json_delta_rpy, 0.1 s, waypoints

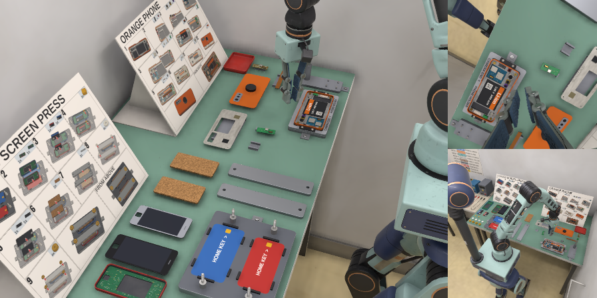R 413 -234 93, 0 -1 -100, 71 71 -1, 15. Base. Camera 177 984 933, 25 -72 -64, -94 -34 2

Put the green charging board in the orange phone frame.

{"arm": {"position": {"x": 41.2, "y": 42.3, "z": -1.6}, "rotation": {"roll": 0.4, "pitch": 0.1, "yaw": 26.6}}, "base": {"forward": -0.3, "left": 0.0, "turn_left": 0.0}}
